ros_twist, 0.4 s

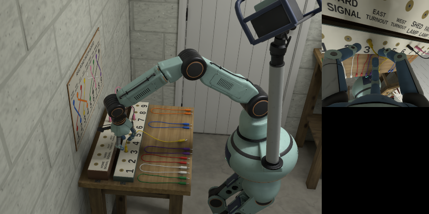R 538 125 101, -10 -31 -94, -23 -92 33, 35, tips 0 -45 146, 13 8 147, -13 8 146. Base. Camera 269 1469 1239, 7 -82 -57, -100 -9 2

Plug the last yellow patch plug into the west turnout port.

twist: {linear: {x: -0.055, y: -0.029, z: 0.046}, angular: {x: 0.19, y: 0.21, z: 0.69}}
gripper: {position: 0.034}
thumb: {thumb_x: 0.000, thumb_y: 0.000, thumb_z: 0.000}
index: {index_x: 0.000, index_y: 0.000, index_z: 0.000}
middle: {middle_x: 0.000, middle_y: 0.000, middle_z: 0.000}
cmd_vel: {linear: {x: 0.000, y: 0.000}, angular: {z: 0.000}}
